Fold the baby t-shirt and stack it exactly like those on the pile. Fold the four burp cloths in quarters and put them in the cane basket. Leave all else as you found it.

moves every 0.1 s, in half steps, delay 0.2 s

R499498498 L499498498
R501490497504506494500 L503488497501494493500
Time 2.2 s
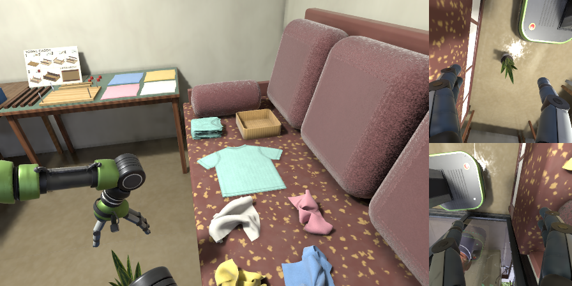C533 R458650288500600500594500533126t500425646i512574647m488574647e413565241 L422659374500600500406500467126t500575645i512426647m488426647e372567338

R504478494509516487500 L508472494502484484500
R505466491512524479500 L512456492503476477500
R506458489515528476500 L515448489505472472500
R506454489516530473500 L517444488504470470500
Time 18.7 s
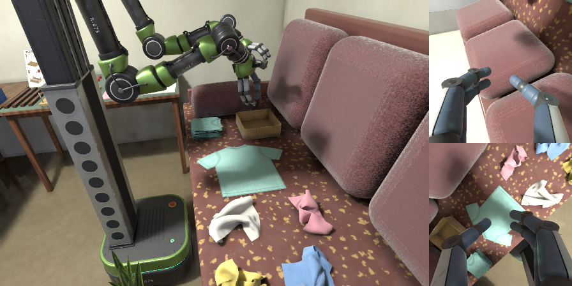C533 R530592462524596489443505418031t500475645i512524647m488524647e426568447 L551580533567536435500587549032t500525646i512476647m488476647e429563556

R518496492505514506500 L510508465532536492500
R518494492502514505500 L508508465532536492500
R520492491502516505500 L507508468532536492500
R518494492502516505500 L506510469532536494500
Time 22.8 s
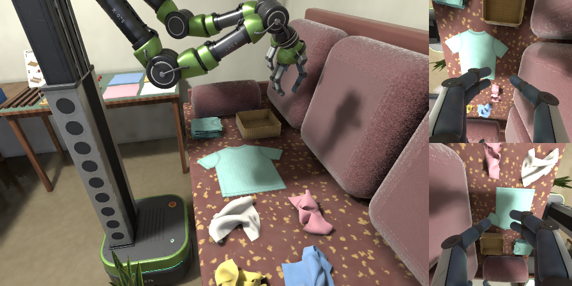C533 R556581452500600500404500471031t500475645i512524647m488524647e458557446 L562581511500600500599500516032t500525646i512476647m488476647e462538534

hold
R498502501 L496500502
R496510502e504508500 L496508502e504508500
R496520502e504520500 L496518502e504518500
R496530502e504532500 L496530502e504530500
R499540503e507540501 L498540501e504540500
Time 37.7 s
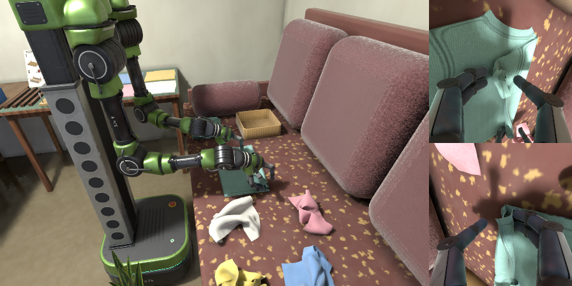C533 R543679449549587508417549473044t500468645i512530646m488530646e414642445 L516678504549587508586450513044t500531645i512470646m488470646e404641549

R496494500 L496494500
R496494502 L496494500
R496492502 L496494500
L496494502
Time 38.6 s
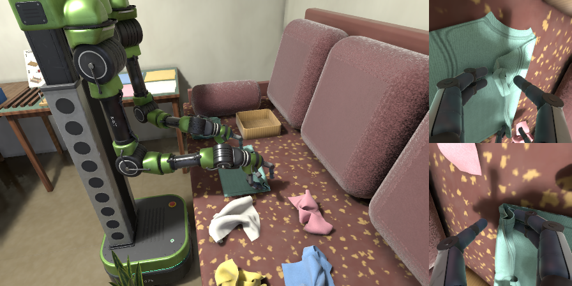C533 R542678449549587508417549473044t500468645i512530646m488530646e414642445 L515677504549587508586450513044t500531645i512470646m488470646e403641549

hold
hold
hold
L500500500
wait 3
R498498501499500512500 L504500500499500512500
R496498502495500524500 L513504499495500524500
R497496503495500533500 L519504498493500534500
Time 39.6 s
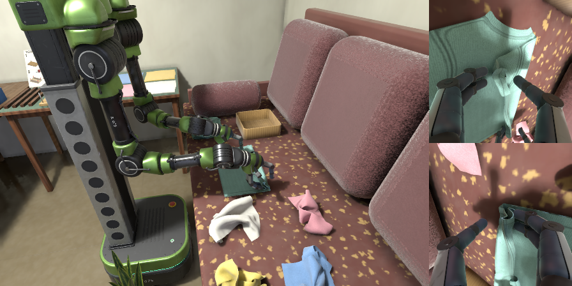C533 R542678449548587508417548473044t500468645i512530646m488530646e414642445 L515677504548587508586451513044t500531645i512470646m488470646e404641549

R496498502492500536500 L521506497492500536500
R496498502493500538500 L521506497493500538500
R496498500493500538500 L521506497493500538500
R494496501493502538500 L521504497493500538500
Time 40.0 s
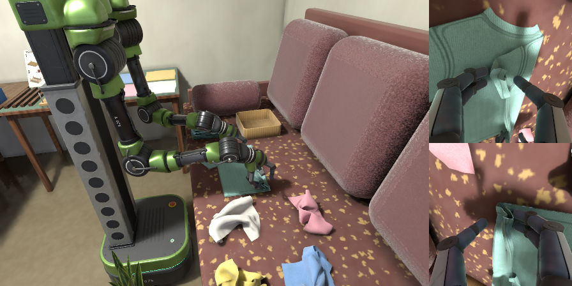C533 R541678449531595505409531471044t500468645i512530646m488530646e422641445 L518679503531595505594469515044t500531645i512470646m488470646e412640544

R494496501493502538500 L519504498494500536500
R494498501495500533500 L513506499494502531500
R494500501496500526500 L506508499495502524500
R491500500497500519500 L499510498497500519500
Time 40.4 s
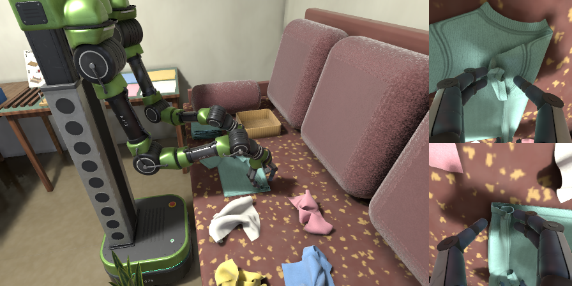C533 R540678449511599502405511471044t500468645i512530646m488530646e432639445 L521680503511599502598489515044t500531645i512470646m488470646e422637540

R489500500498500514500 L495510498498500514500
R487502499498500510500 L486506498498500510500
R485502500 L477504497
R484502498 L468500497
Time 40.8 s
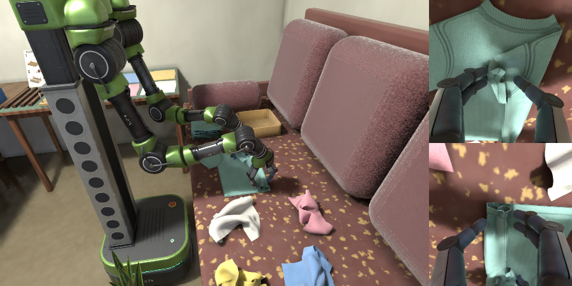C533 R539678449501600500404501471044t500468645i512530646m488530646e436638445 L521682502501600500599499515044t500531645i512470646m488470646e426635539

R482502499 L465500496
R481502497 L463498495
R481502497 L465498496
R483500497 L463498495
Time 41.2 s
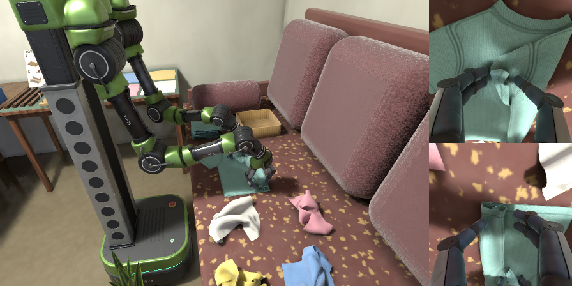C533 R536679449500600500404500471044t500468645i512530646m488530646e434639445 L516682501500600500599500515044t500531645i512470646m488470646e423637540

R481500497 L463500495
R475500498 L460496494
R468500497 L458496495
R463498497 L458492495
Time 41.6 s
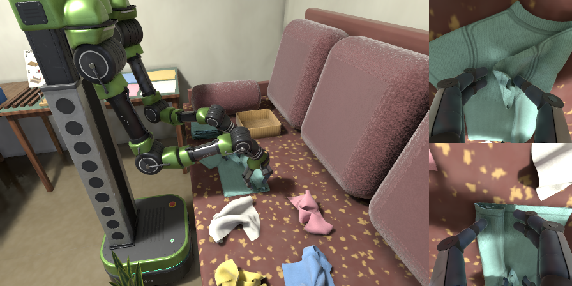C533 R534679448500600500404500471044t500468645i512530646m488530646e432639445 L511682501500600500599500515044t500531645i512470646m488470646e419638541

R463498495 L458492495
R472498497 L470494496
hold
hold
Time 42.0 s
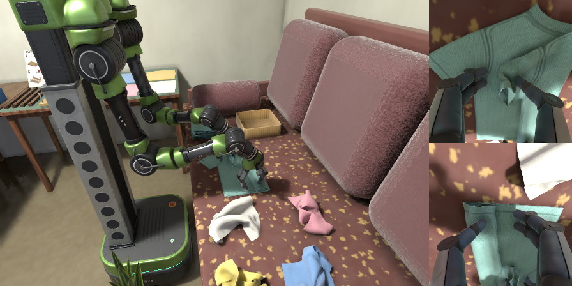C533 R528679447500600500404500471044t500468645i512530646m488530646e426641445 L504681500501600499599500515044t500531645i512470646m488470646e414639543

hold
hold
R474470496t500505500i500495500m500496500 L476466500t500495500i500504500m500505500
R450444492 L454434501
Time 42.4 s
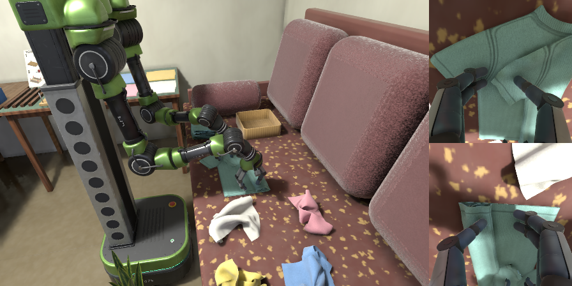C533 R527679447500600500404500471044t500468645i512530646m488530646e425641445 L503681499500600500599500515044t500531645i512470646m488470646e414639543

R430428490t500505500m500496500 L435418501t500495500i500504500
R423428489t500505500i500495500m500496500 L425424503
R423434489t500504500m500496500 L421432505t500491498i500507499m500506499
R427440489t500502500i500499500m500499500 L426440505t500498500i500502500m500502500
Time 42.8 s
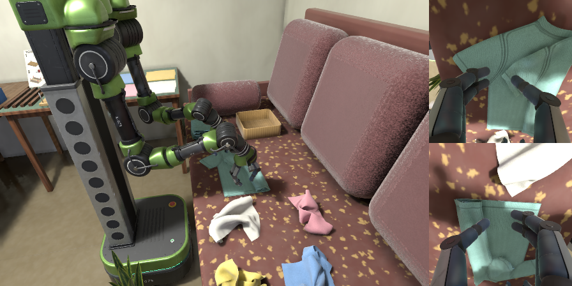C533 R518670446501600500404501471033t500474645i512525646m488525646e419641445 L494670499501600499599499515034t500526645i512475646m488475646e409640545

R447458493t500508498i500494499m500494499 L444458503t500493498i500505499m500506499
R470476496t500502500i500499500m500499500 L469476503t500504501i500498501m500499501
Rt500506498i500494499m500495499 Lt500504501
Rt500497501i500501501m500501501
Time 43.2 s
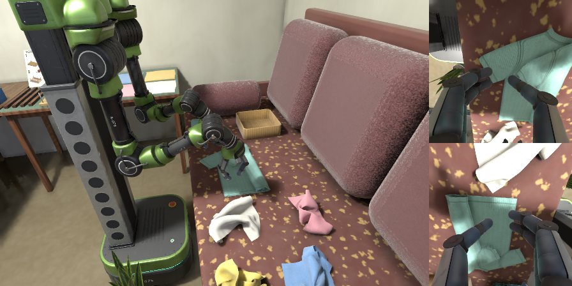C533 R509663445501600500404501471024t500480644i512521646m488521646e413642445 L485663500501600499599499515024t500520644i512479646m488479646e406641547

Rm500501501
Lm500499500
R513504505t500507501i500495500m500492500 L517506503
R540516515t500510500m500490500 L547518507
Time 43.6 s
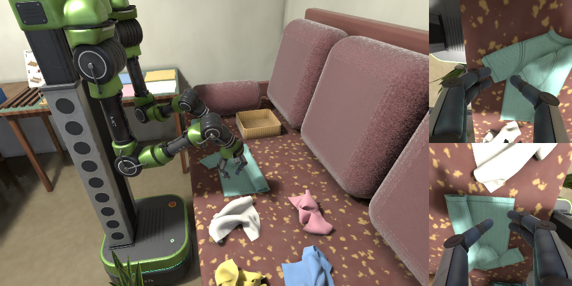C533 R509662444500600500404500471026t500478645i512520647m488521647e413642445 L485662500500600500599500515031t500525645i512476647m488477647e405641547

R565530523t500505500i500494500m500495500 L578530513
R581536529t500504500i500495500m500495500 L597538515
R587540531t500502499i500498499m500498499 L604540517
R587538531t500508497i500495498m500494498 L604538517
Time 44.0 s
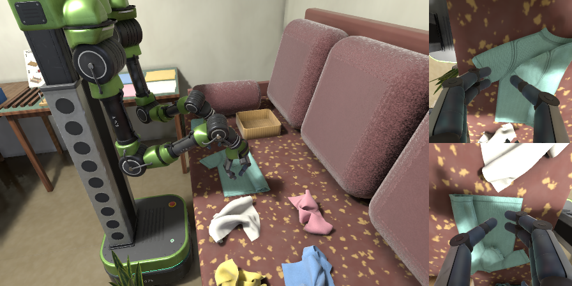C533 R515665447500600500404500471012t500486645i512515647m488514647e417642445 L493665501500600500599500515032t500525645i512476647m488476647e408640546

R580542527t500502499i500498499m500498499 L600542516
R569550521t500505498i500495499m500496499 L593550517
R552550514t500507497i500493498m500494498 L572552514
R529540506m500494498 L544542509
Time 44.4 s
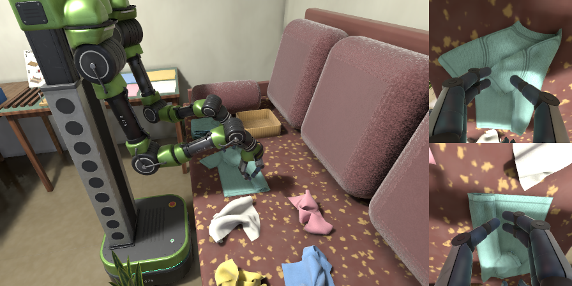C533 R531673451499600500404499471002t500491644i512510645m488509645e431640446 L512674504499600500599501515032t500525645i512476647m488476647e420638542

R512528503t500495503i500503502m500503502 L520528504
R501520502t500492504 L505520502
R498518501 L501516502
R498516501 L501516502
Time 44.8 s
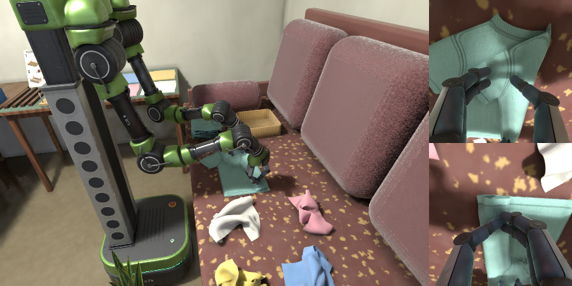C533 R535679452500600500404500471001t500491644i512509646m488509646e433639446 L517680505500600500599500515032t500525645i512476647m488476647e423637541

R501514502m500501500 L503514503
R505508502 L508510503
R508502503 L512502503
R510498502 L514500502
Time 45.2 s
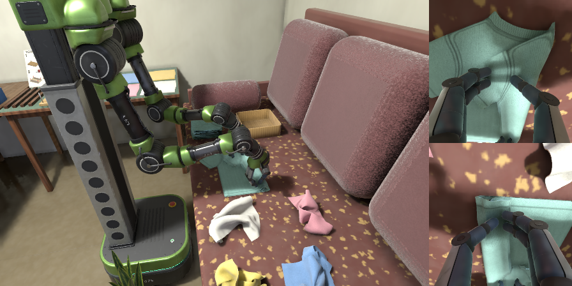C533 R535682452500600500404500471006t500488646i512511647m488510647e433639446 L518682505500600500599500515032t500525645i512476647m488476647e424637541

R510498502 L517498503
R510498502 L517500503
R510498502 L517498503
R508498503 L515500504
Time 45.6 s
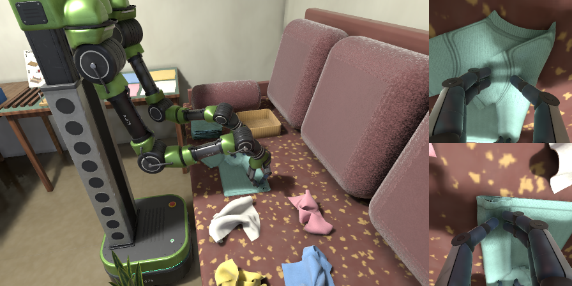C533 R537682453500600500404500471006t500488646i512511647m488511647e434639446 L521682505500600500599500515032t500525645i512476647m488476647e425636541

R508498503 L517498503
R508498503 L517498503
R508498503 L515498504
hold
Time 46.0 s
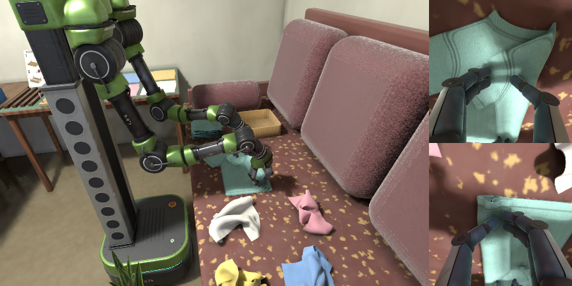C533 R539682453500600500404500471006t500488646i512511647m488511647e436638446 L524682506500600500599500515032t500525645i512476647m488476647e428635540

hold
hold
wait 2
R497480499 L496478502
R497464499 L495462502
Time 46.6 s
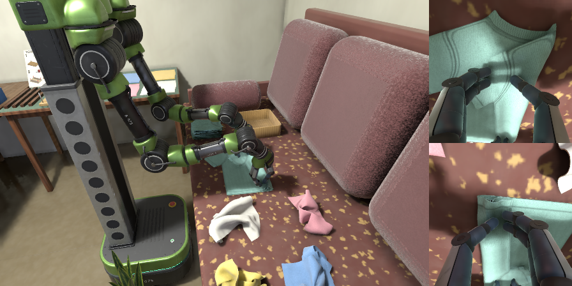C533 R539682453500600500404500471006t500488646i512511647m488511647e437638446 L525682506500600500599500515032t500525645i512476647m488476647e429634540

R497464499 L494462501
L494476501
hold
L498496501
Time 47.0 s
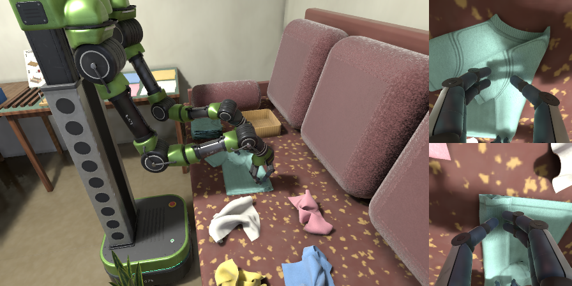C533 R539678453500600500404500471006t500488646i512511647m488511647e437638446 L525678506500600500599500515032t500525645i512476647m488476647e429634540

hold
hold
R494496501501500497500t500493500i500507500m500507500 L489498505t500508500i500492500m500492500
R489496500500500496500 L481496506501500497500t500517500i500483500m500483500
R485496500501500493500t500495500 L474496510t500517500i500483500m500483500
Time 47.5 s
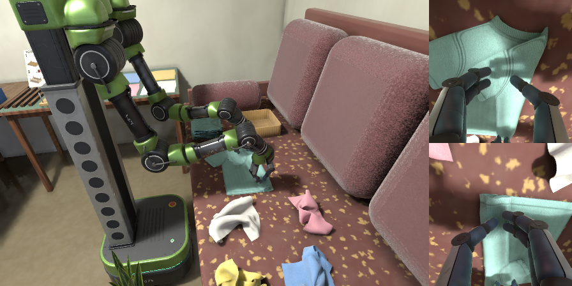C533 R539677453500600500404500471006t500488646i512511647m488511647e437638446 L524677506500600500599500515032t500525645i512476647m488476647e429635540

R482496499501500493500 L470496511501500497500
R482498499501500493500 L470496511501500497500
R484498498501500493500 L470498511501500497500
R484498498501500493500 L470496511500500496500
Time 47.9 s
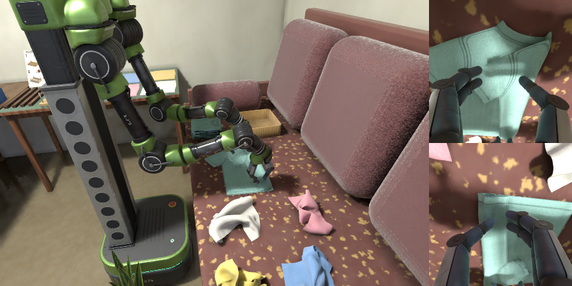C533 R537677453503600501404503471019t500482646i512517647m488517647e434639446 L521676508501600500599499515065t500542646i512460647m488459647e426636541

R484498498501500493500 L472496511
L479498507
L486498504
Lm500499500
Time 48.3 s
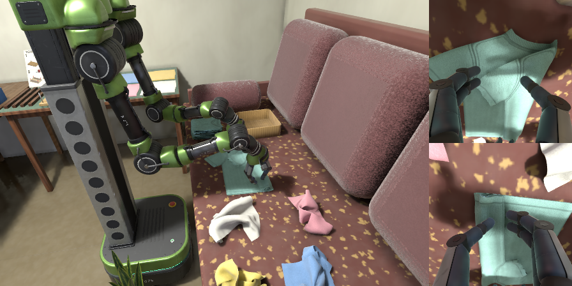C533 R535677452507600501405508471019t500481646i512518647m488518647e429640446 L516676509504600500599496515068t500544645i512458647m488458647e420638543

L498500501i500499500
R498504501 L498506501
R498510501 L498512501
R498514501 L498516501
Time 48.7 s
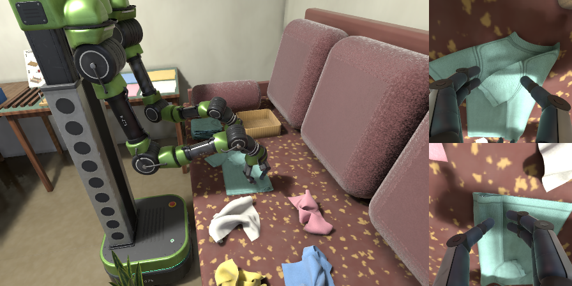C533 R535677452508600501405508471019t500481646i512518647m488518647e429640446 L515676510504600500599496515069t500544645i512458647m488457647e419638544

R498516501 L498520501
R498518501 L498520501
R498518501 L498522501
R498518501 L498520501
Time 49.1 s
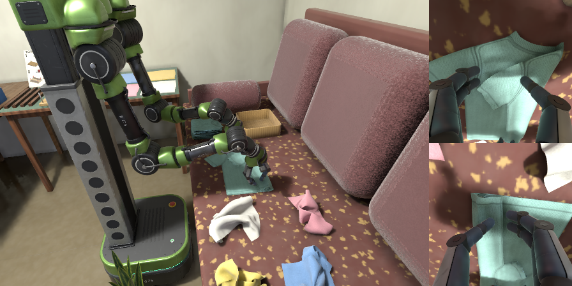C533 R535679452508600501405508471019t500481646i512518647m488518647e428640446 L515679510503600500599497515069t500544645i512457647m488457647e419638544

R498516501 L498520501
R498512501 L498514501
hold
hold
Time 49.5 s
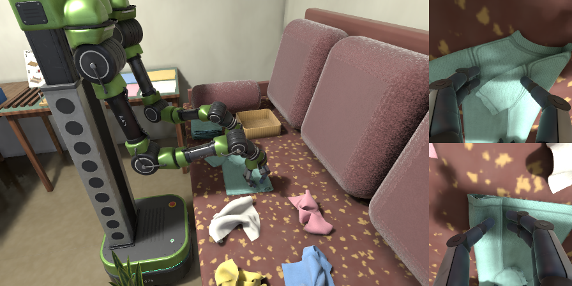C533 R535682452508600501405508471019t500481646i512518647m488518647e428640446 L515682510503600500599497515069t500544645i512457647m488457647e418638544

hold
hold
hold
R501500502t500491500i500509500m500509500 L501502502t500509500i500491500m500491500
R503500501t500486500i500514500m500514500 L503502501t500517500i500480499m500480499
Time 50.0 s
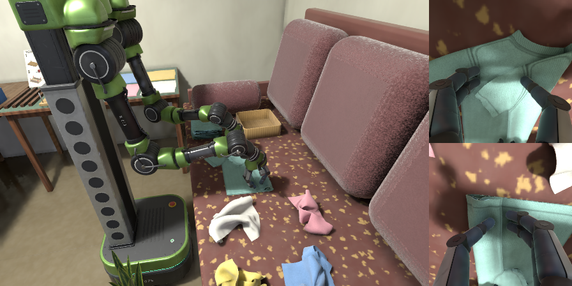C533 R535683452508600501405508471019t500481646i512518647m488517647e428640446 L515683510503600500599497515069t500544645i512457647m488457647e419638544

R505500502t500486499i500515500m500515500 L505502502t500522500i500468498m500472498
R505500502t500494500i500512500m500513500 L505502502t500519500i500472497m500468496
R506500504t500501500i500508500 L507502501i500476495m500475495
R506500504t500501500i500503500m500503500 L507500501t500506499
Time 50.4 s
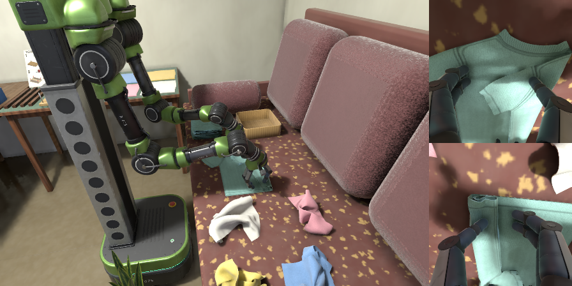C533 R536683453508600501405508471045t500468645i512530646m488530646e429640446 L516683510503600500599497515119t500566646i512429646m488430646e419638544

R508500503t500507498i500493499m500493499 L507498501t500504499i500496498m500503501
Rt500514496i500486498m500486498 L508498503t500498501i500509504m500510505
R505500502t500518494i500483497m500482497 L508498503t500492502i500515506m500513506
Rt500512497 L508498503t500487503i500516506m500513505
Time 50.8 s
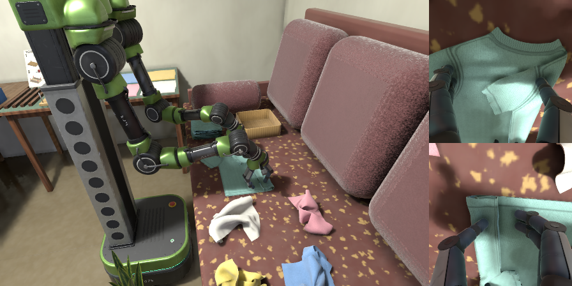C533 R537683453508600501405508471040t500472644i512529646m488530645e430640446 L517683510503600500599497515126t500572645i512418643m488420644e420638543

Rt500504500i500494500m500494500 L505500502t500488502i500513504m500513504
Rt500498502 L505502502
Rt500496503i500500502m500501502 L505504502t500498500i500505501m500505501
Ri500501502 L506504504t500502499i500502500m500502500
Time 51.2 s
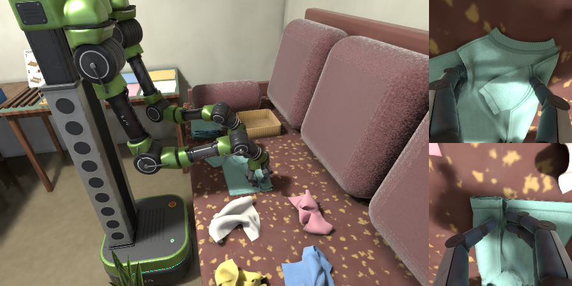C533 R537683453508600501405508471013t500485642i512516644m488516644e430640446 L519682510503600500599497515109t500558648i512433648m488432648e422637543

Rt500497502m500501501 L506504504t500504499i500500499m500501500
Rm500501501 L508502503t500504499m500500499
L508502503t500504499
Rt500499501i500501500 L508502503i500501500
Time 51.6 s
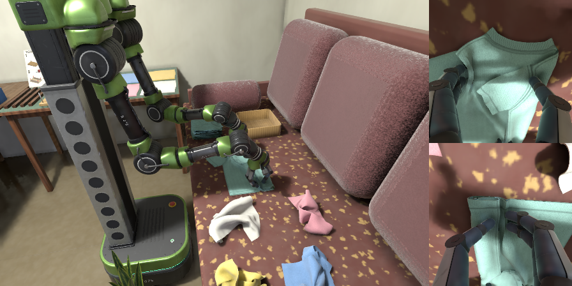C533 R537683453508600501405508471018t500482644i512517646m488517645e430640446 L520683510503600500599497515112t500561647i512432647m488431647e423637543

L505502502t500502499i500501500
L505500502i500501500
Rt500499500
Lm500501500
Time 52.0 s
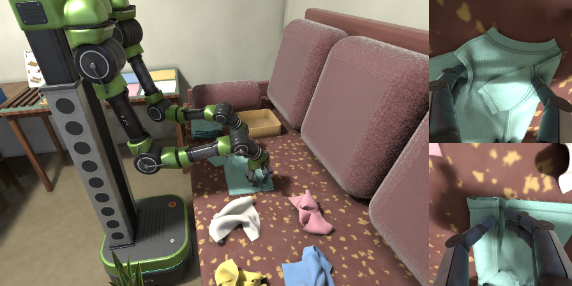C533 R537683453508600501405508471019t500481645i512517646m488517646e430640446 L522683511503600500599497515115t500564646i512432647m488431647e424637543

hold
hold
R498486501 L498488501
R498472501 L498474501
R498460501 L498462501
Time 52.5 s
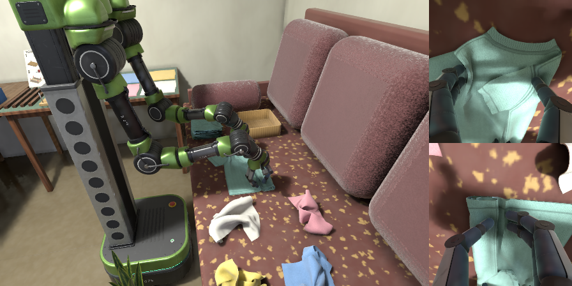C533 R537683453508600501405508471020t500480645i512517646m488517646e430640446 L522683511503600500599497515115t500564646i512432647m488431647e424637542

R498458501t500496501i500506501m500506501 L498458501
R498468501t500490501i500511501m500511501 L498468501t500507500i500498500m500499500
hold
Rt500494500 Lm500499500
